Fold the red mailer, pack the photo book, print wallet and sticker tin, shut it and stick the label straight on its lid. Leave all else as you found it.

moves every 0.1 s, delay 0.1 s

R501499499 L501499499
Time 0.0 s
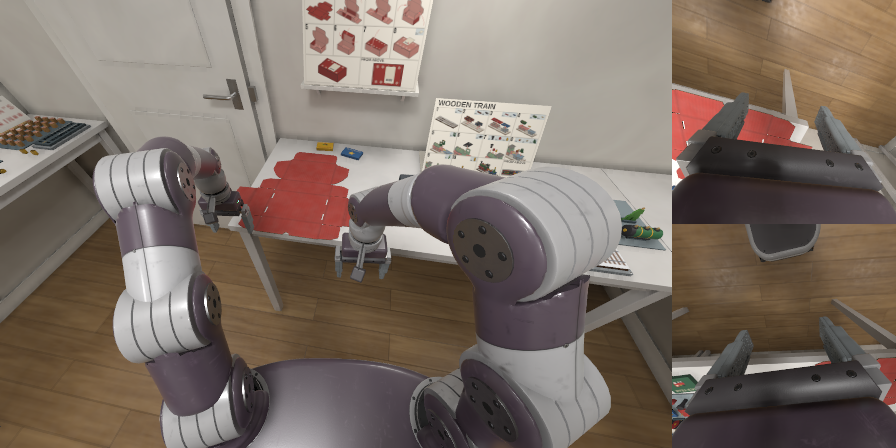C549 R518642331500600501400500505094e540541280 L428646370500600500400500505094e443555311 E502549

R501497499 L501497499
R500492499e500493500 L501492499e500493500
R500486499e499485501 L500484499e500485501
R501479499e500479501 L500478499e500479501
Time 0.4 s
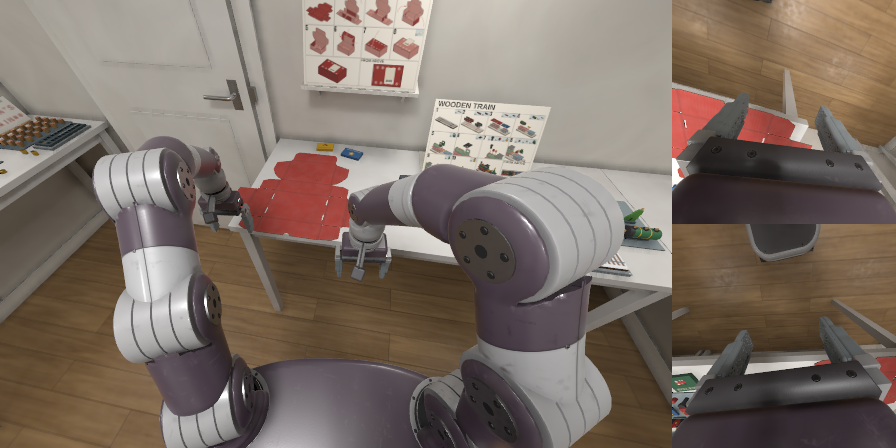C549 R518641331500600501400500505094e540542280 L428646370500600500400500505094e443556311 E502549

R501474499e501477499 L501474499e500478499
R501473499e501477498 L501473499e501478499
R500476499e500479499 L501475499e500478500
R500479499e500480500 L500478499e500479501
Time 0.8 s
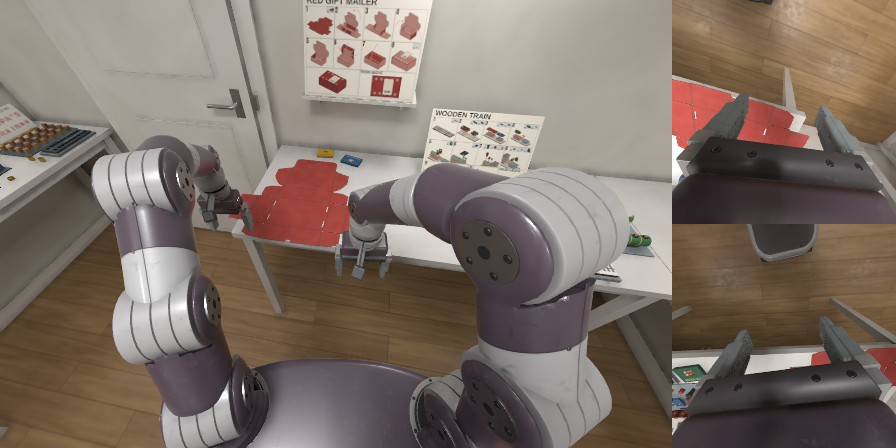C549 R518640331500600501400500505094e540542280 L428644370500600500400500505094e443556310 E502549

R501479499e500479501 L500479499e500480501
R501477499e500478500 L501477499e500479500
R501478499e500479501 L501478499e500479500
R501479499e500479501 L501478499e500480500
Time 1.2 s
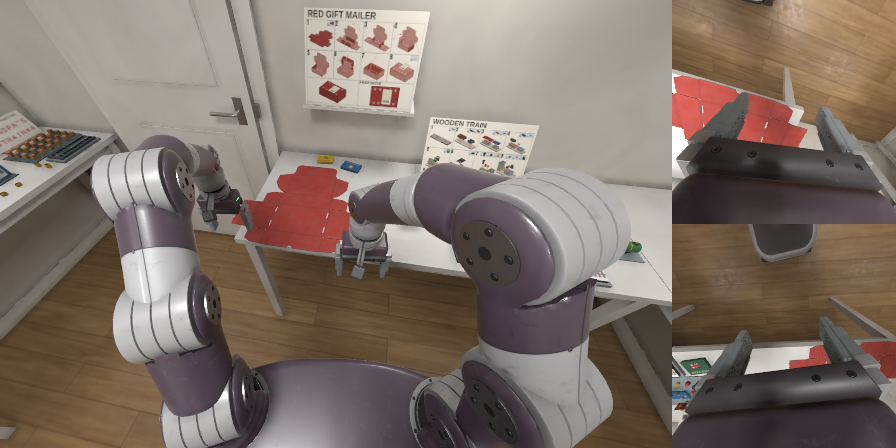C549 R518640331500600501400500505094e541542279 L428644370500600500400500505094e443556310 E502549

R501480499e500480501 L501479499e500480501
R500479499e500479500 L501478499e500479500
R500480499e499479501 L501480499e500480501
R501484499e498480503 L500483499e499481502
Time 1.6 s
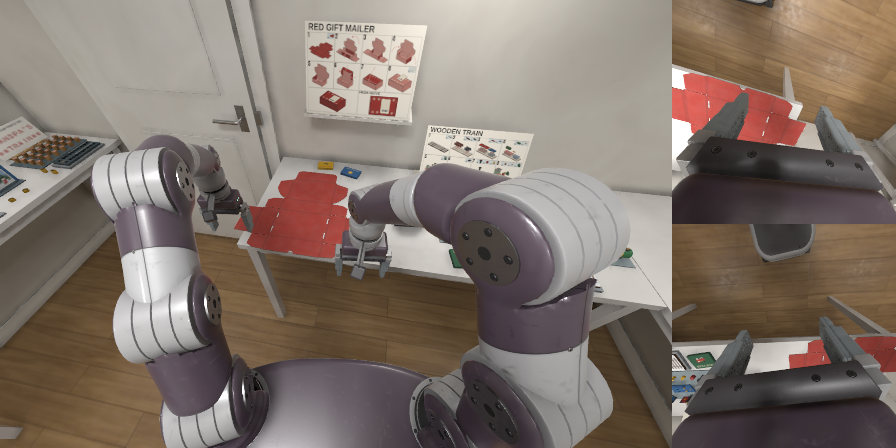C549 R518640331500600501400500505094e541542279 L428645370500600500400500504094e443556310 E502549

R501490499e499487503 L500490499e499488502
hold
hold
hold
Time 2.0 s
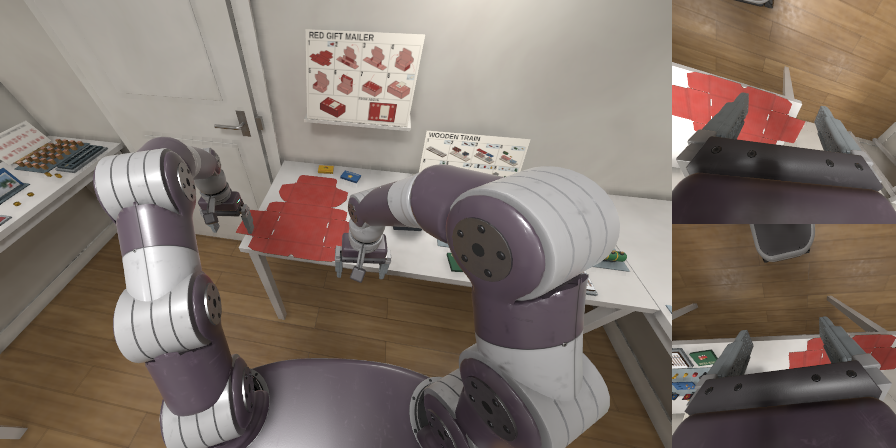C549 R518642331500600501400500505094e540541281 L428646370500600500400500504094e443555311 E502549

hold
hold
B502501500
L501499499 B507506498
B515512496
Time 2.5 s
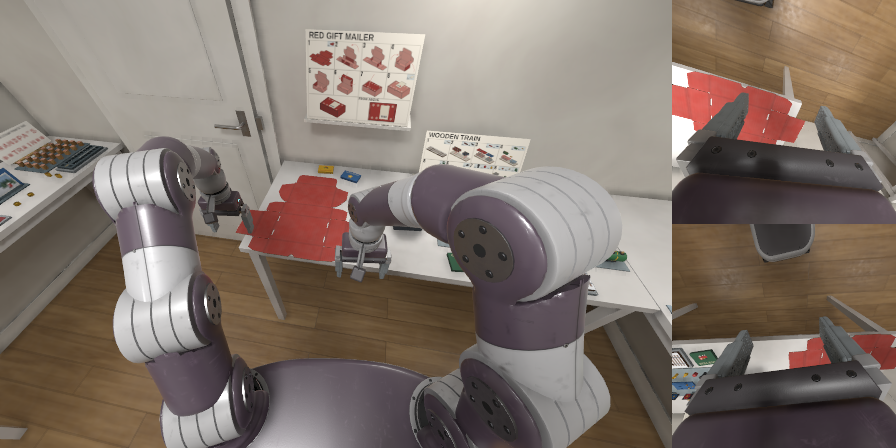C549 R518641331500600501400500505094e540541281 L428646370500600500400500504094e443555311 E502549

B523519494
B530524493
B536530492
B543534490
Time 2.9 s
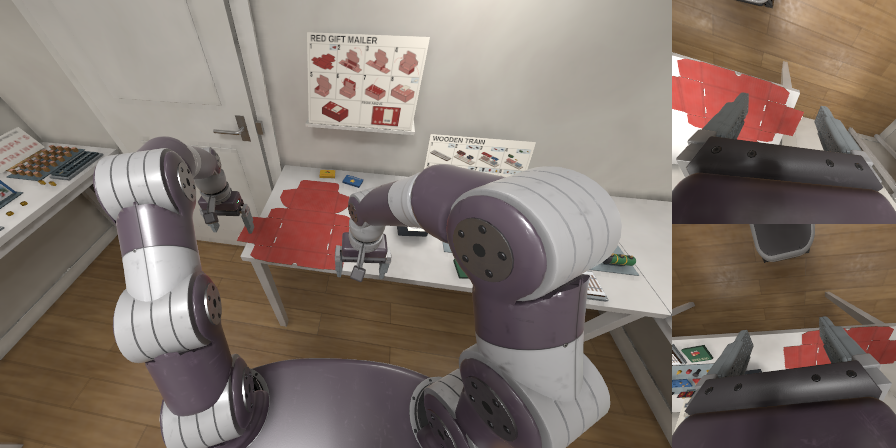C549 R518641331500600501400500505094e541541279 L428646370500600500400500504094e444555309 E502549

B547538489
B551541488
B552542488
B554543487
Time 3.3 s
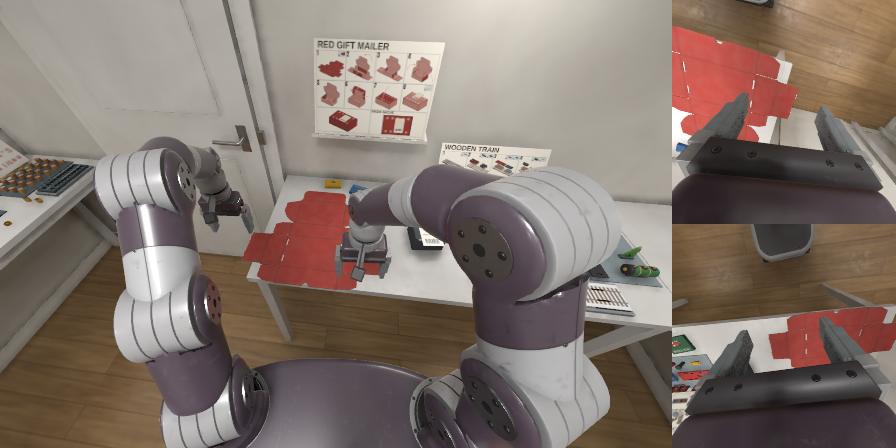C549 R518642331500600501400500505094e542541278 L428646370500600500400500504094e445555308 E502549

B555544487
B554543487
B550540488
B546537489
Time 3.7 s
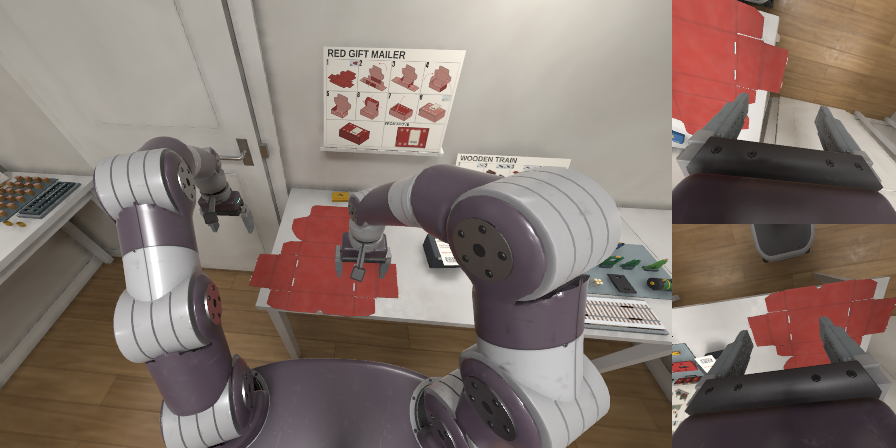C549 R518642331500600501400500505094e543541277 L428647370501600500400501505094e445555307 E502549

B542534490
R502499497 B536530492
B529524493
B523518495
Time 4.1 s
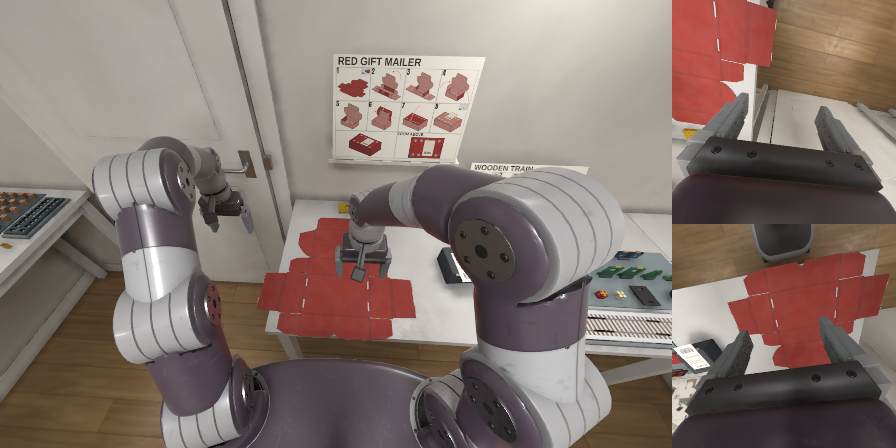C549 R518642330500600501400500505094e542541278 L428646369501600500400501505094e445555308 E502549

B515512496
B507505498
hold
hold
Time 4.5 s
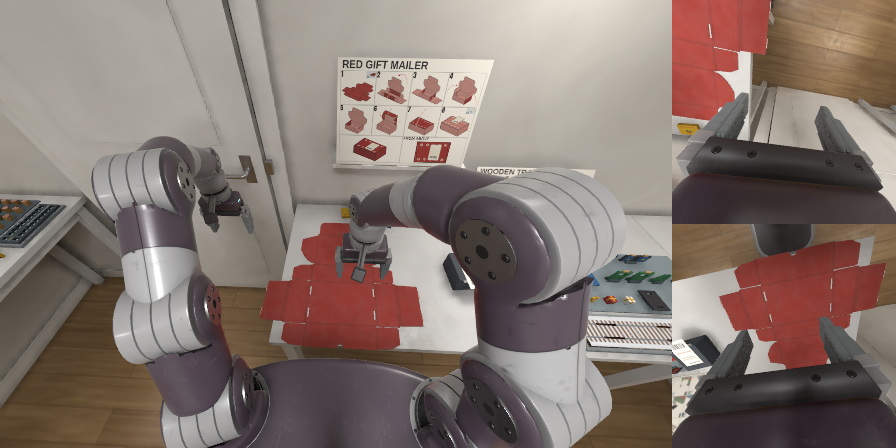C549 R518642330500600501400500505094e541541279 L428646369501600500400501505094e444555309 E502549

hold
hold
hold
hold
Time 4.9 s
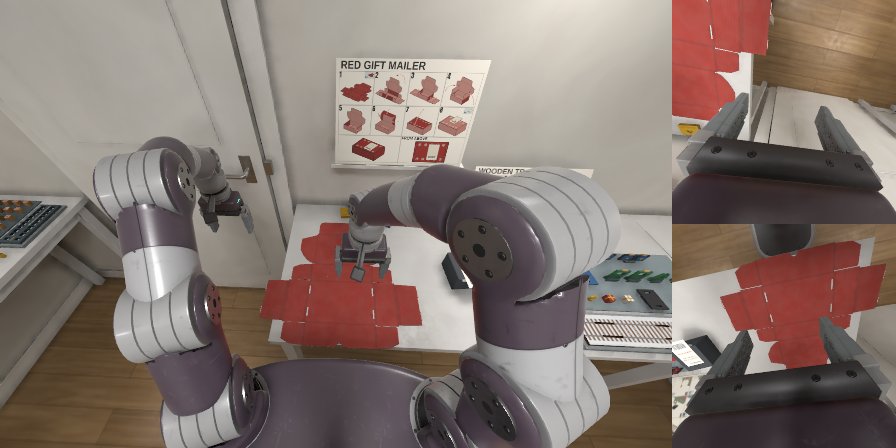C549 R518642331500600501400500505094e540541281 L428646370500600500400500504094e443555311 E502549

hold
hold
E499504
E495518
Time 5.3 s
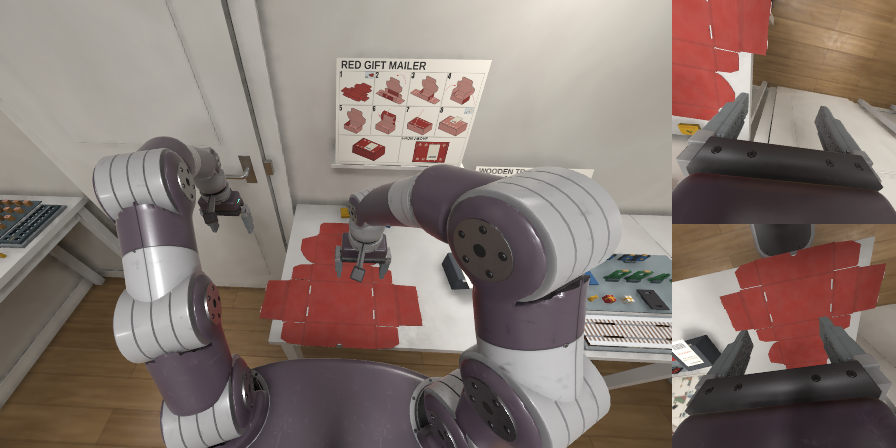C549 R518642331500600501400500505094e540541281 L428646370500600500400500504094e443555311 E502549

E490533
E489537
hold
hold
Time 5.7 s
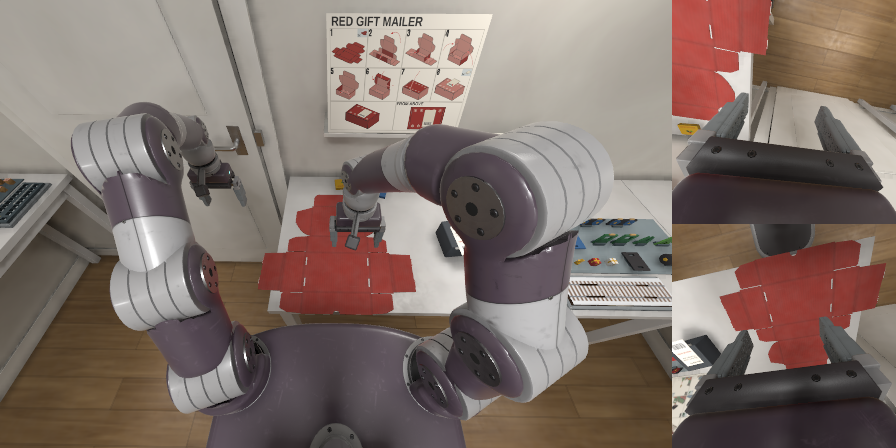C556 R514639333500600501400500502094e538539283 L423644369500600500400500501094e440553310 E500556

hold
hold
hold
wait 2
R507507505500500500492 L513506496
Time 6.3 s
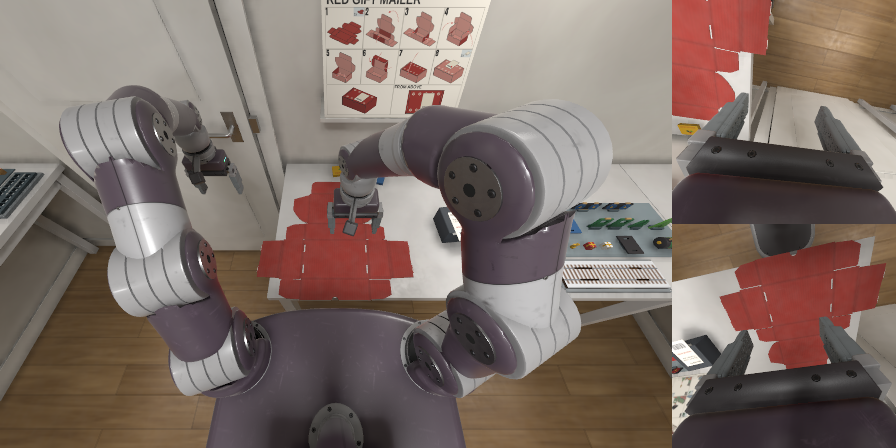C558 R513639333500600501400500501094e538538284 L422643368500600500400500500094e440552310 E500557

R515516511500500500475 L527515493
R524527519 L542524490
R531535525500500500484 L553530488
R534539528 L557532487
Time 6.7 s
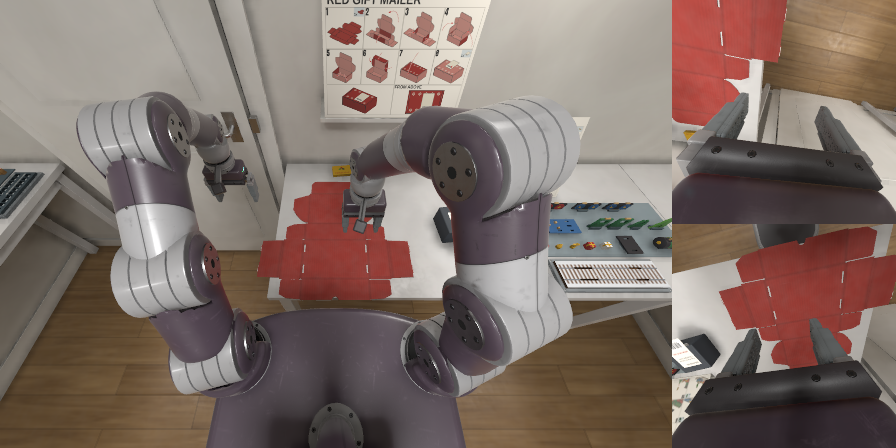C558 R520647340500600500400500501055e538541290 L435651366500600500400500500094e444552311 E500557

R535540529501500500483 L557533486
R534539528 L556533486
R534539528501500500483 L557533485
R534539529 L557533485
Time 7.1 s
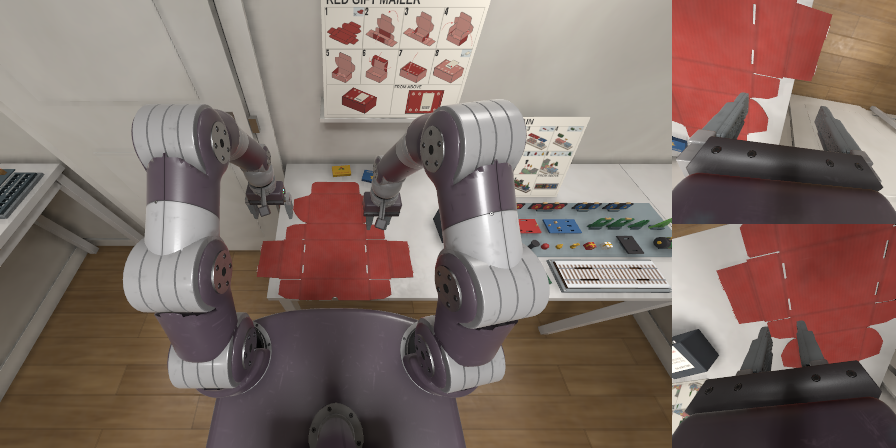C558 R535664352499600499400499501022e541551307 L459666360500600500400500500094e455555313 E500557

R534540528501500499488 L557534486500501499500
R532542527 L556535487
R528544524501500499495 L552538488
R520546518 L541544490
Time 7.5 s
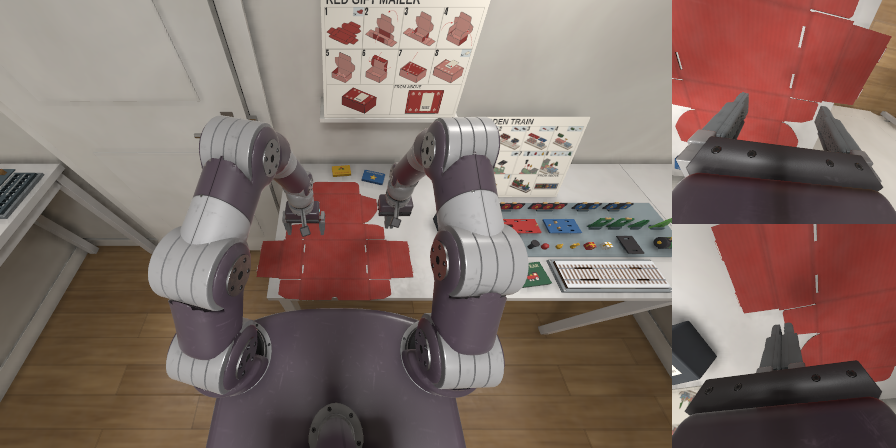C558 R548682363500600499400500501000e548566322 L482681354499600500400499501094e469563317 E500557

R513545511 L528548493
R506535504 L514541495
R501523501 L504528497
R499509500 L500512499
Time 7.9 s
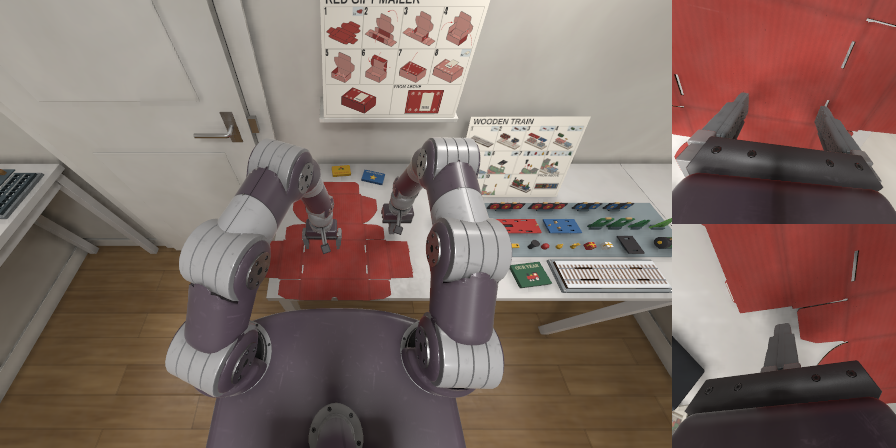C558 R553699367500600499400500501000e551582330 L492699351500600499400500501094e480578322 E500557

R499502499 L499503499
hold
hold
hold
hold
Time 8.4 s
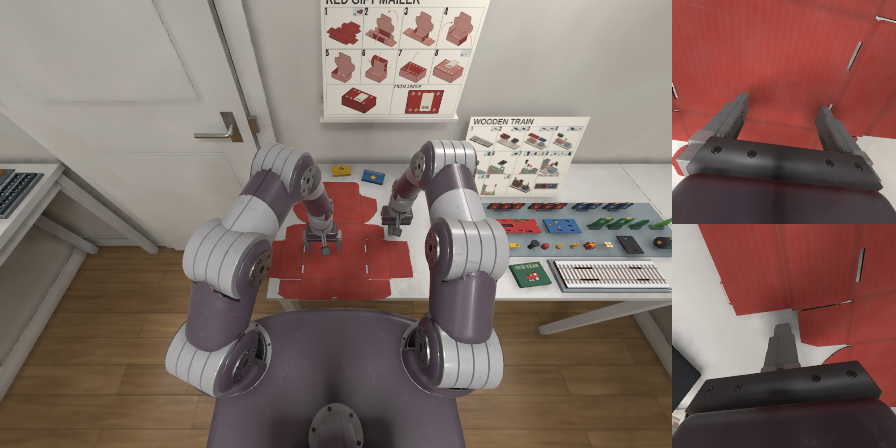C558 R553701368500600500400500501000e552584331 L492701351500600500400500501094e480580324 E500557

hold
R499498498
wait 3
L499500499
L498503499
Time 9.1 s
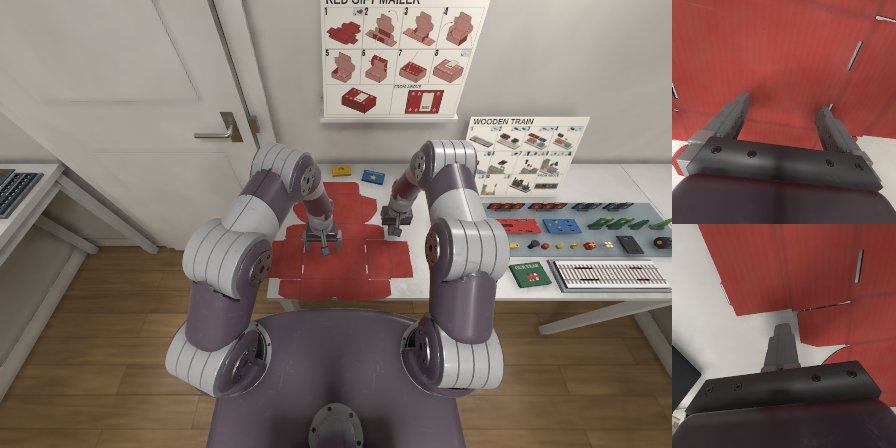C558 R553701367500600500400500501000e551584331 L492701351500600500400500501094e480580324 E500557

L498506498
L499506499
L500506499
L500506499
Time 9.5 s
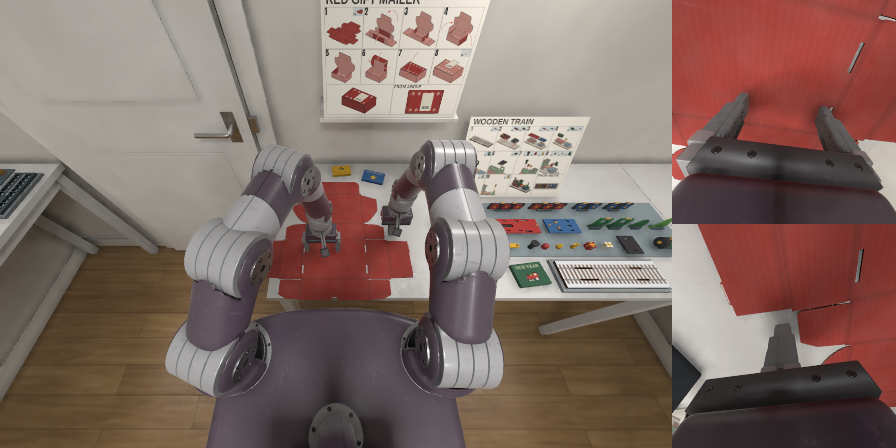C558 R553701367500600500400500501000e551584331 L492703351500600499400500501094e480582324 E500557

L499508499
L499509499500500500500
L499510499
hold
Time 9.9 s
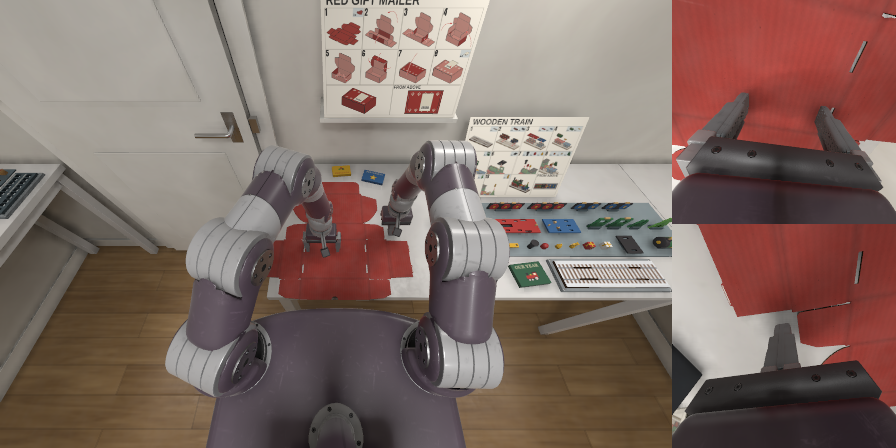C558 R553701368500600500400500501000e551584332 L492704352500600500400500501094e480583326 E500557

hold
R499506501
R498511502 L499511499
R498511502
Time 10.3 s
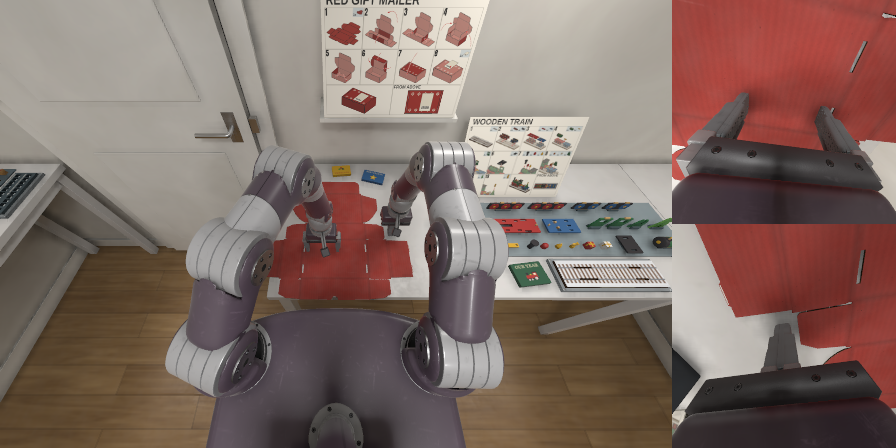C558 R553703368500600500400500501000e551585333 L492704352500600500400500501094e480583326 E500557

R499507502 L499512499
hold
hold
R500502501
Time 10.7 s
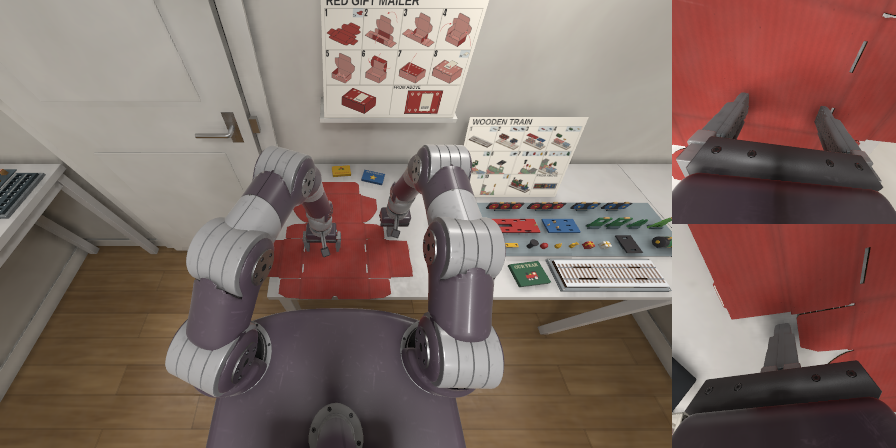C558 R553704369500600500400500501000e551587334 L492704353500600500400500501094e481583327 E500557

R500499501
hold
L499511499
R499499500
hold
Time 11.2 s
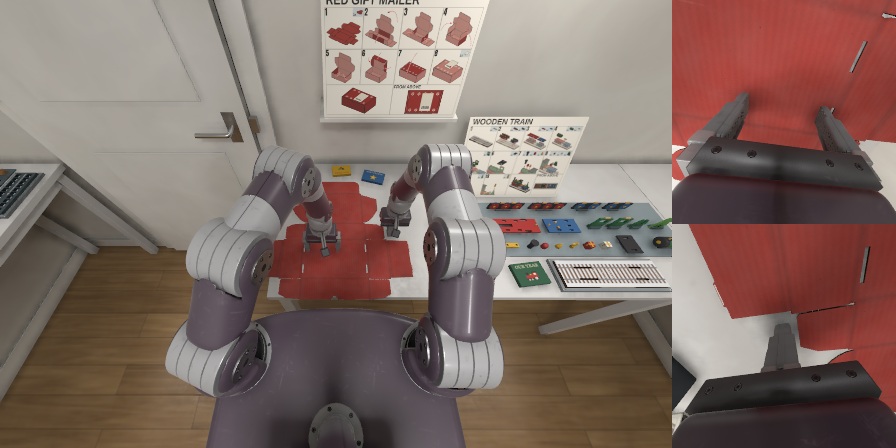C558 R553704369500600500400500501000e551587333 L492704352500600500400500501094e480583326 E500557

hold
hold
R498500501
R496500501
R494500500
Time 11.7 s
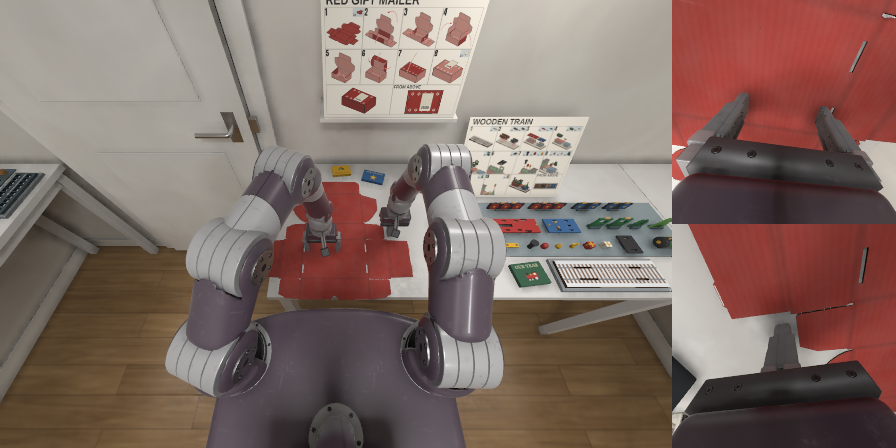C558 R552704369500600500400500501000e551587333 L492704352500600500400500501094e480583326 E500557

R494499500
R494499501
R493500501
R493500501
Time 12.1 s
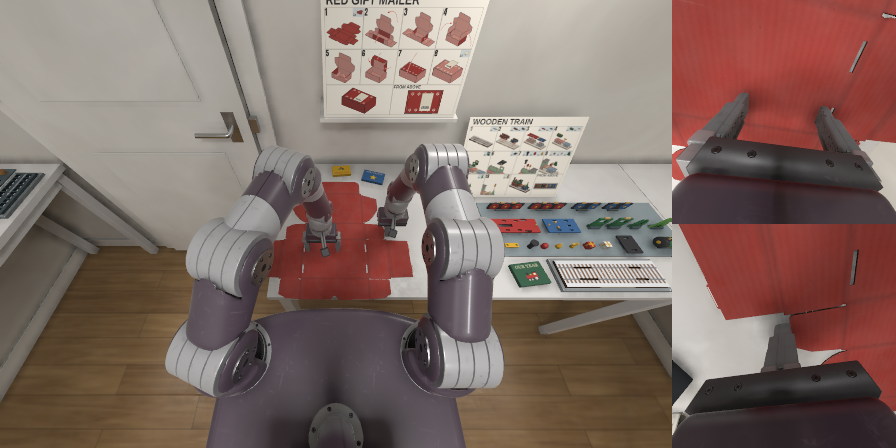C558 R550703369500600500400500501000e549587333 L492704352500600500400500501094e480583326 E500557

R500500500
L500511499
hold
hold
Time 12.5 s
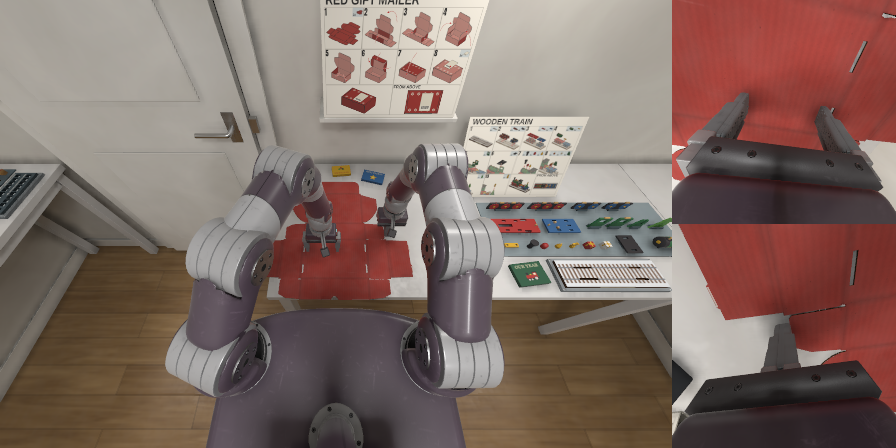C558 R550703369501600500400501501000e549587333 L492704352500600500400500501094e481583326 E500557

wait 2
R498501501
R497500501
R496494501
R495487501500500501500
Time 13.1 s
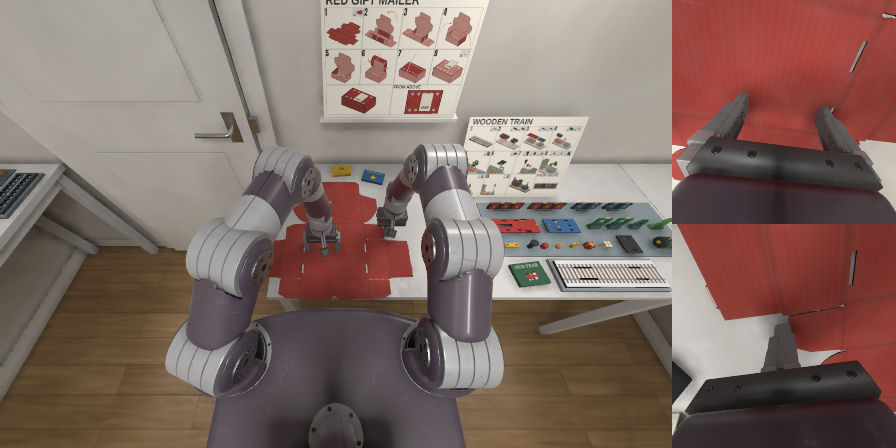C558 R550703369501600500400501501000e549587333 L492704352500600500400500501094e480583326 E500557

R492480501
R488476501
R481475501
R474476501
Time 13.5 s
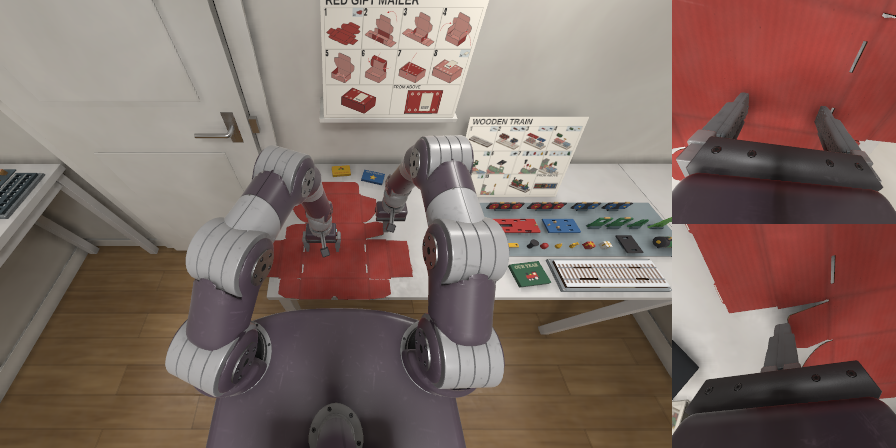C558 R547694369500600500400500501000e548580331 L491704352500600500400500501094e480583326 E500557

R468482501
R464490501
R463504501
R466518501 L499512499
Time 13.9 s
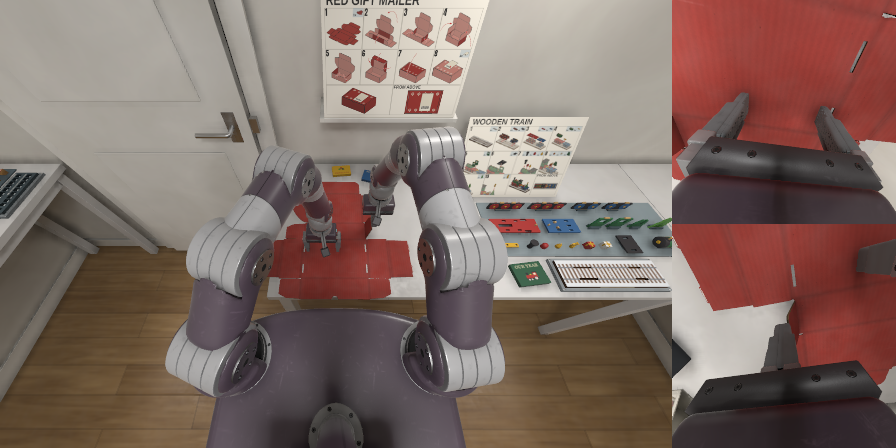C558 R534686369500600500400500501000e541574328 L492704353500600500400500501094e481583326 E500557

R471531501
R477537502
R484527502
R492520500
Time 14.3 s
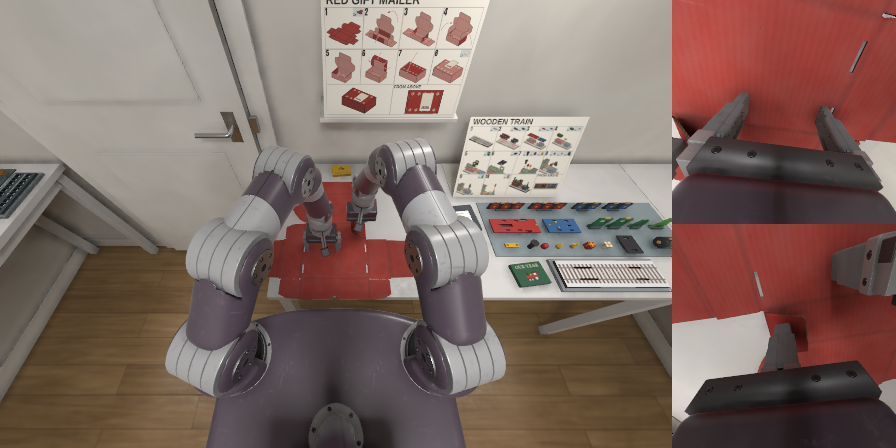C558 R523697369500600500400500501000e533582330 L492704352500600500400500501094e481583326 E500557

R497511500
R499505500
hold
hold
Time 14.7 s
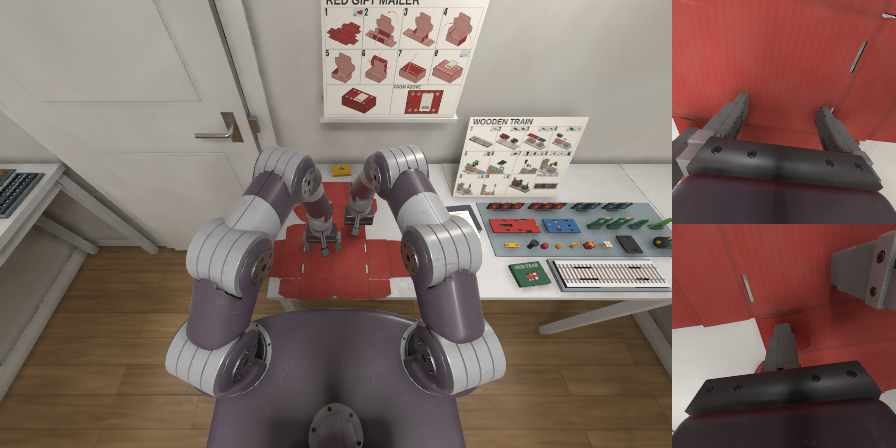C558 R521702369500600500400500501000e531587331 L492704352500600500400500501094e481583326 E500557

hold
hold
R500501502
hold
hold
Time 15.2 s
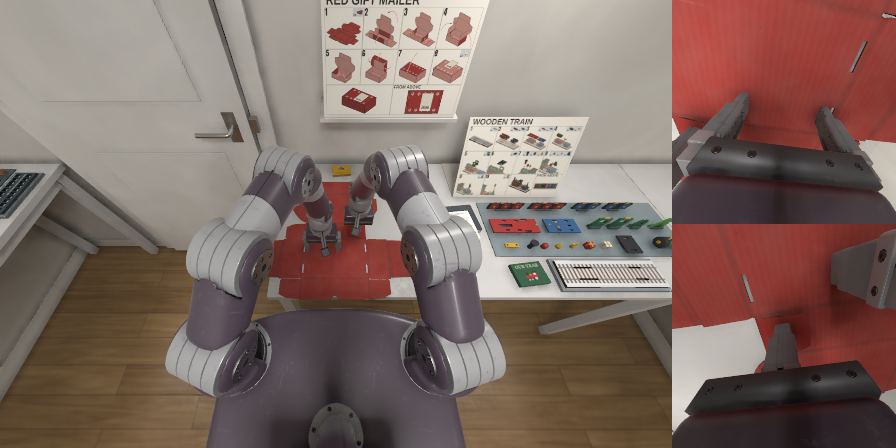C558 R521702369499600500400499501000e531587332 L492704352500600500400500501094e481583326 E500557

hold
R504490501
R511478500500498500500
R527472498500487500500
R539472493500476500500
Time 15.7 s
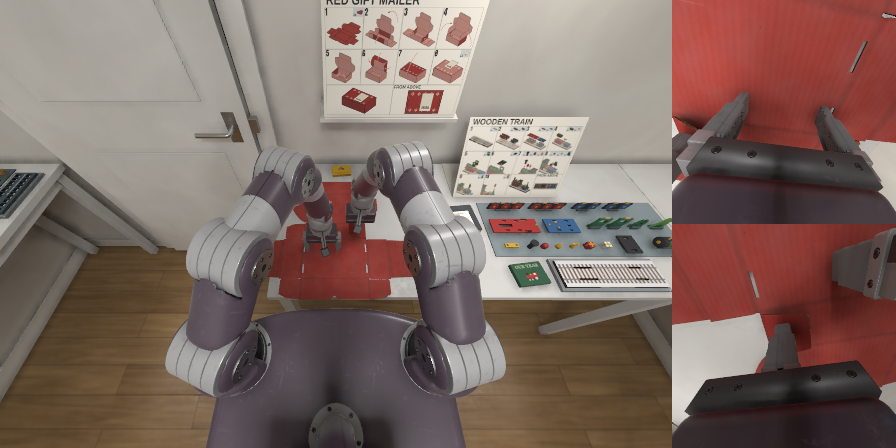C558 R524697369499600500400499500000e533583330 L492704352500600500400500501094e481583326 E500557

R536478484500469500500
R524486473499466499500
R508495459499465499500
R495501449499465500500
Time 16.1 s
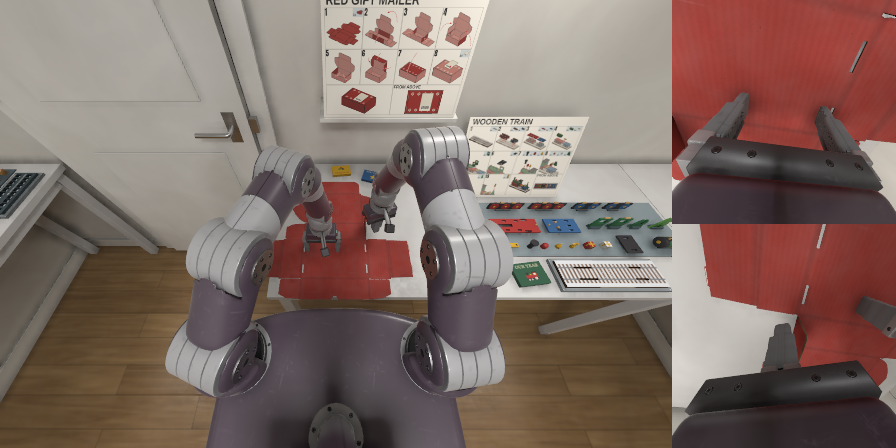C558 R537688362499600501409500459000e542572325 L492704352500600500400500501094e480583326 E500557

R489504444499465500500
R488505442499464500500
R487505443499465500500
R485506444500466500500
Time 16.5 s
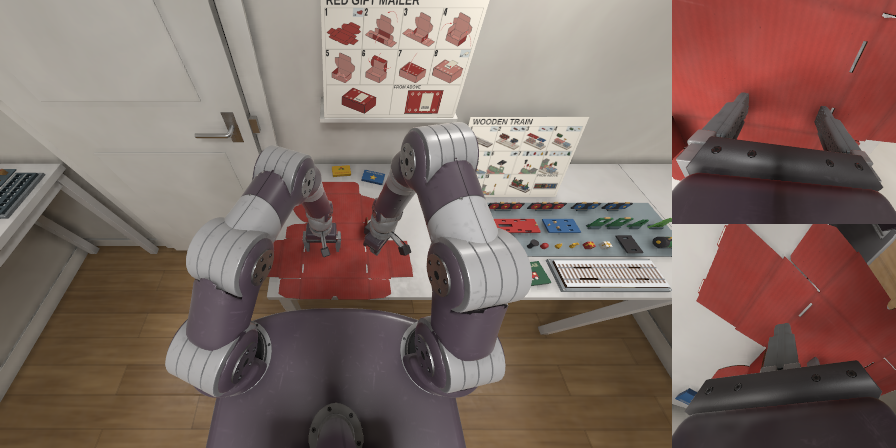C558 R534689339500600501441500419000e538566318 L492704352500600500400500501094e481583326 E500557

R479508446499469500500e476501479 Le501509504
R473510450499474500500
R466512455499480500500
R462513462499485500500e455512482
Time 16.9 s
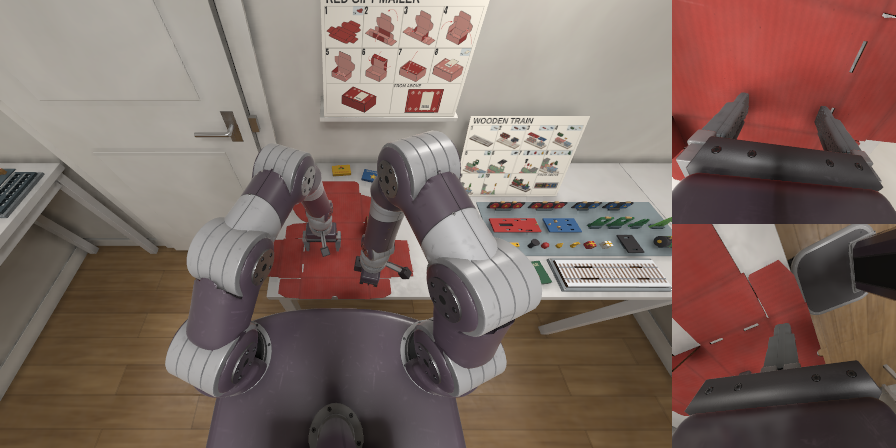C558 R525691316500600501482501402000e528565310 L492703352500600500400500501094e481582326 E500557

R468519472499490500500 L499511499
R478524483500494500500
R489523493 L500512499
R496518498
